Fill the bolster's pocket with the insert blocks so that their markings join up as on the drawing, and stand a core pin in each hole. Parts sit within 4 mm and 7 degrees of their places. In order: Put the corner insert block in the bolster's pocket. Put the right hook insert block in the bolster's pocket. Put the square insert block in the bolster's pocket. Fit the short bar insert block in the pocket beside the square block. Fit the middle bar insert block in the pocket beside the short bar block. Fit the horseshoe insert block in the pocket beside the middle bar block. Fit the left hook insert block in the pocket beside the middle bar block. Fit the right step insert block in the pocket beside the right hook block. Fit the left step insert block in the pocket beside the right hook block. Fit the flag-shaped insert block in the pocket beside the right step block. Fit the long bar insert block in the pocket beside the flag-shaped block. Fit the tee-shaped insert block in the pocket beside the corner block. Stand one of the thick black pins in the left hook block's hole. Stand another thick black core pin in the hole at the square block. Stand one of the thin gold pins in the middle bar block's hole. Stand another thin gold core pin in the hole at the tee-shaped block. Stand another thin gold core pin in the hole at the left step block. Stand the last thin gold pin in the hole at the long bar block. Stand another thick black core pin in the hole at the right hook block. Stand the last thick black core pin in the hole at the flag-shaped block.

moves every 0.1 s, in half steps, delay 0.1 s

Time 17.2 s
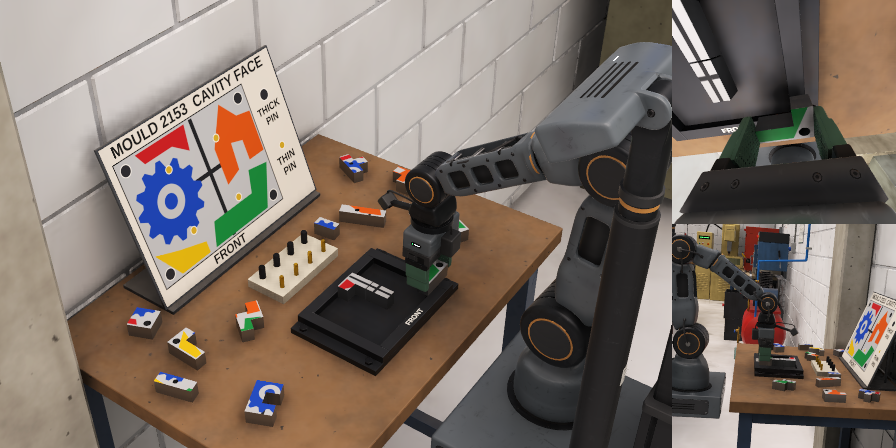C538 R531776569500600500558500581065e591685525

R481504487
hold
R498500500
hold
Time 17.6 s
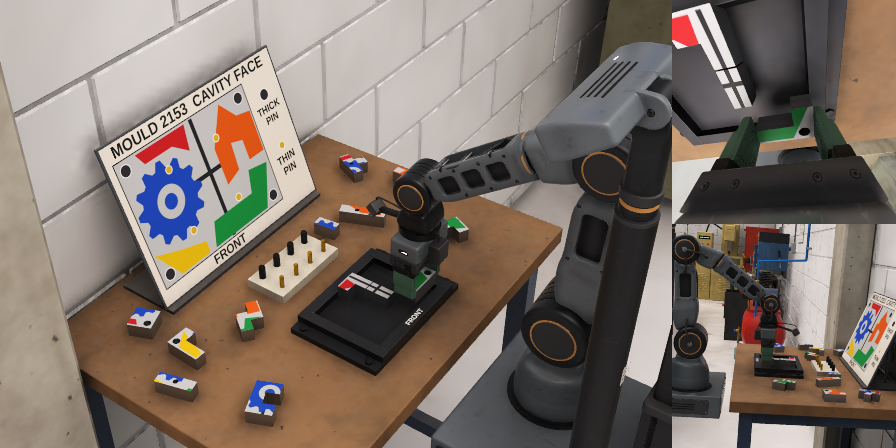C538 R529777568500600500559500581065e590685526

hold
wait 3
R502498498
hold
R502500498
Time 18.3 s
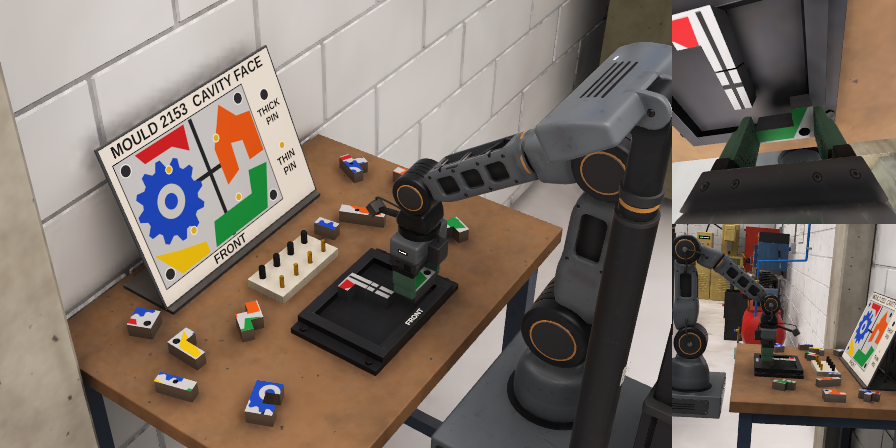C538 R529777568500600500559500581065e590685526

R500504498
R500508500
R502508500
R504508502
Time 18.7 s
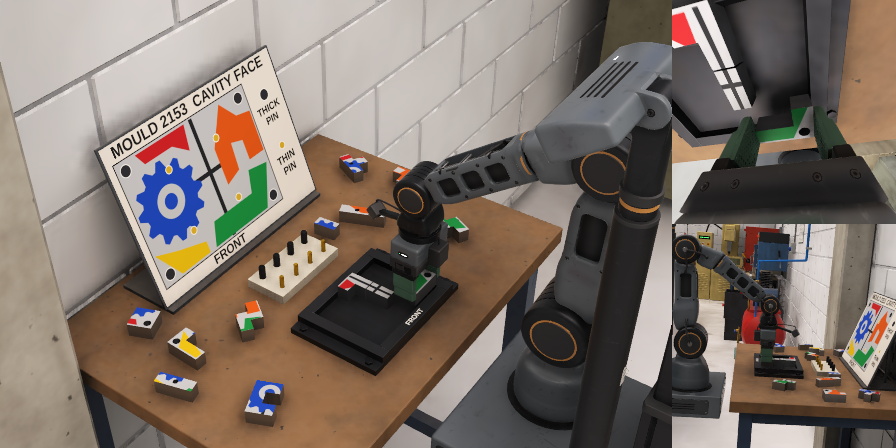C538 R529779567500600500559500581065e590685527

R504506500
R504508500
R504508500
R502506500
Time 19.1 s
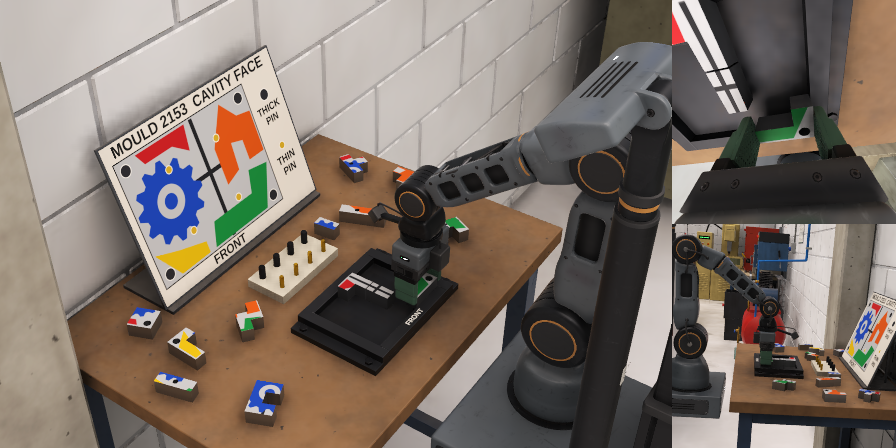C538 R530781568500600500559500581065e589685527

R502504500500500498500
R502504500500500498510
R502502500500500500506
hold
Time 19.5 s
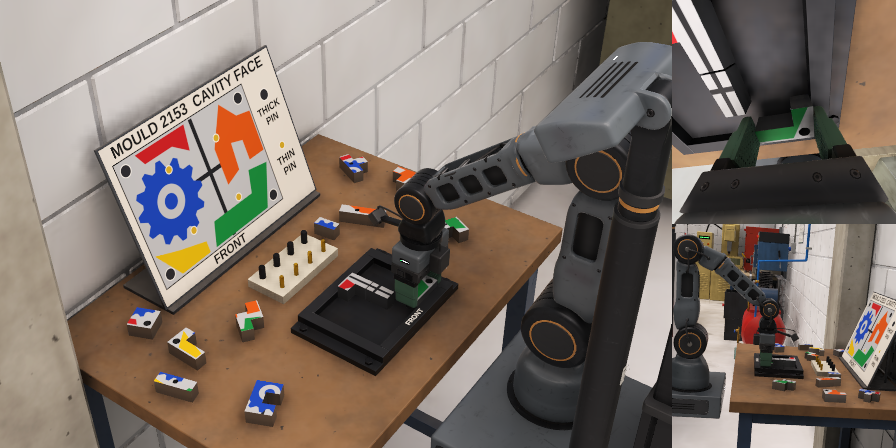C538 R530782568500600500559500581065e588685527

hold
hold
hold
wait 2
R500492500
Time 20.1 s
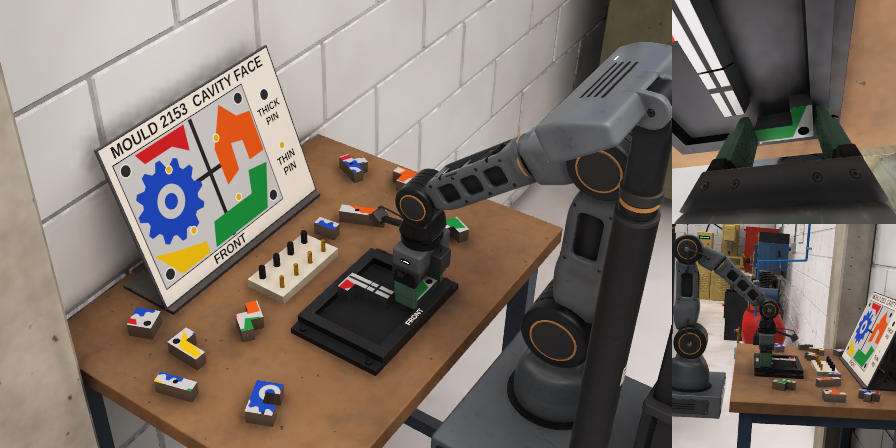C538 R530782568500600500559500581071e589685527

R500484500
R496474500500496500500
R490468499500486502487
R468476496502466506500
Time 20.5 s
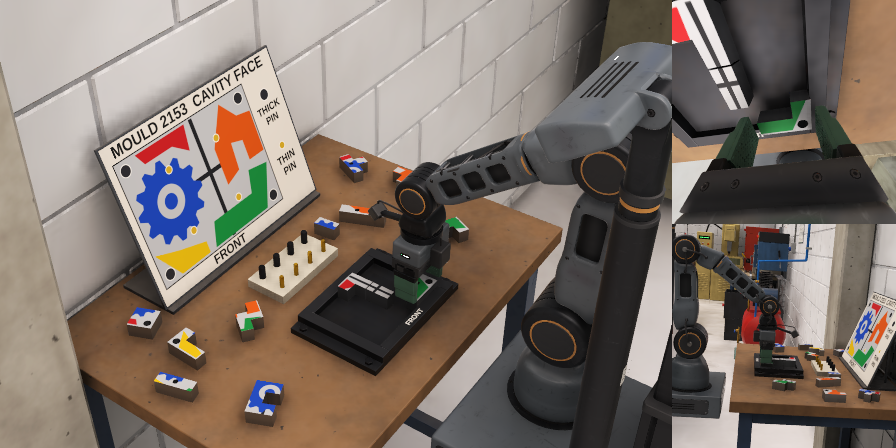C538 R529777567499600500555500583071e591685526

R445488494507444512500
R421498491509426513500
R405500490511416515500
R393500489515412517500
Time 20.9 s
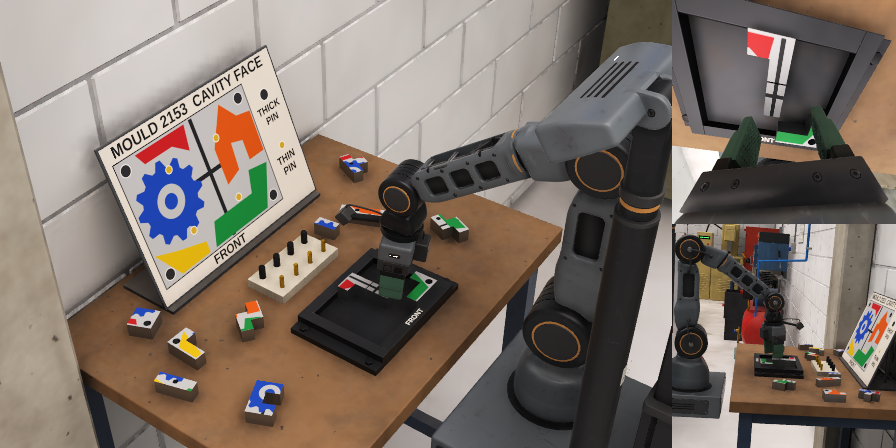C538 R517775566491600503518499598059e588685528

R389500487519410517500
R391498487523412516500
R389498487525412516500
R389498487527412514500
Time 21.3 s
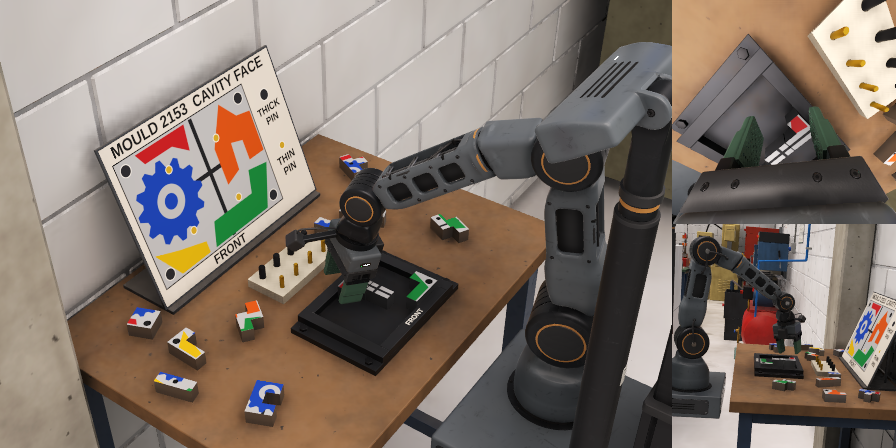C538 R494775564477597507456484588058e576685533

R389500489531414512500
R389500489535416512500
R391498489537418514500
R393496487539418511500
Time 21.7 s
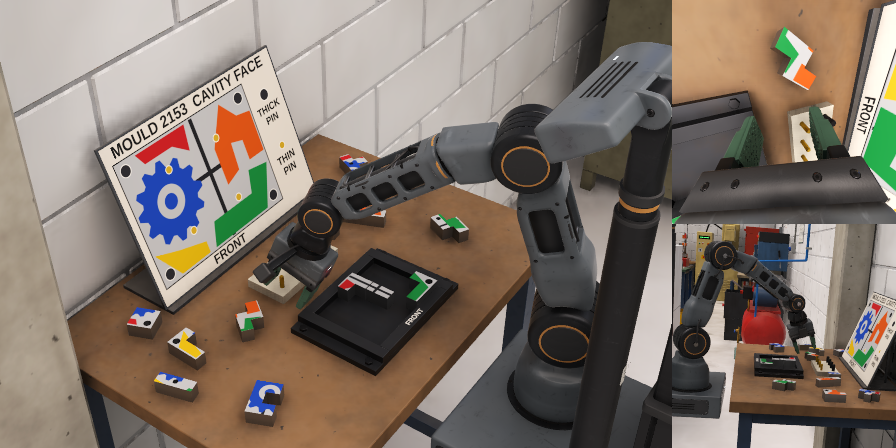C538 R468775561463592510414461534058e560689537

R393498487543418511500
R391498489545420509500
R389498489549422509500
R389498489551424509500
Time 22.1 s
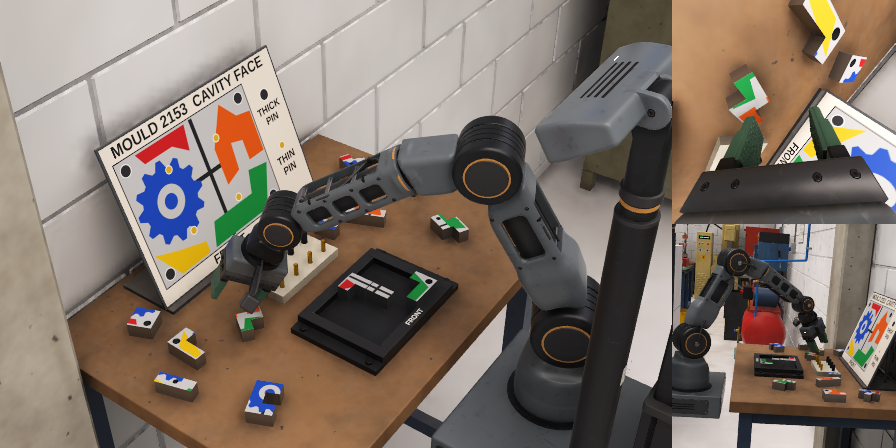C538 R446775558451586513416456469058e546695538

R391498487553426509500
R393498489557428508500
R397500489559430508500
R411508492557436506500
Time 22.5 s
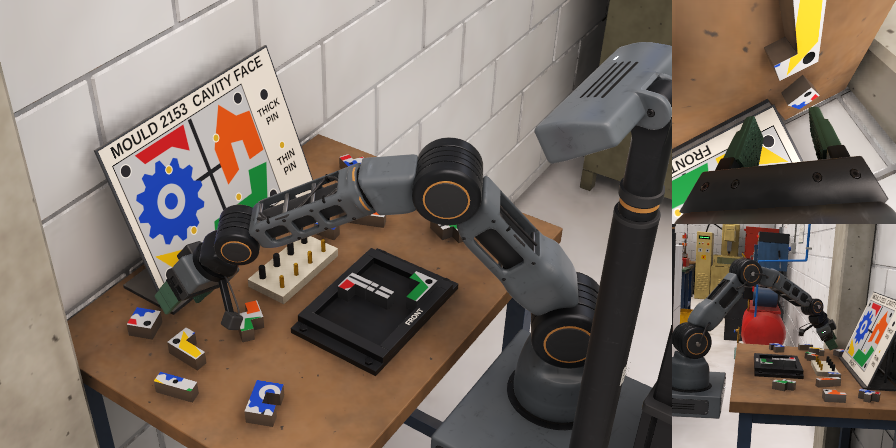C538 R423775556439577516449476418058e532705537

R429516493550446505500
R454514497534464504500
R476506500518482503500
R492500501508492501500
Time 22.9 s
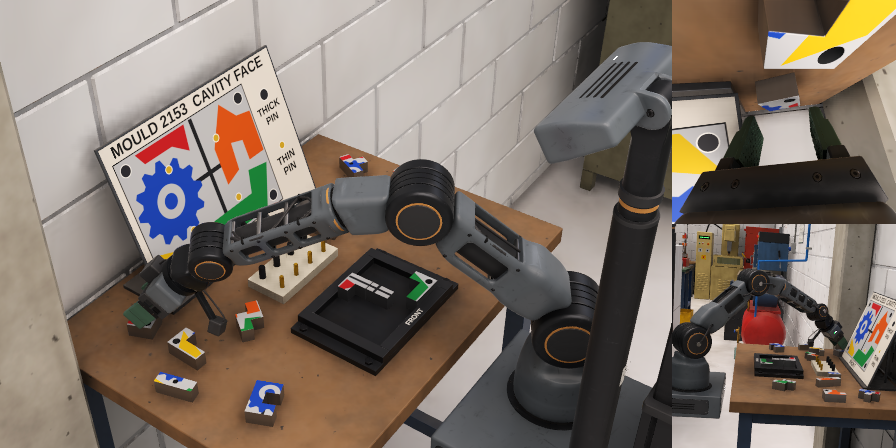C538 R413778555433572517474498404058e526711537

hold
hold
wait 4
R500508500
R500514500
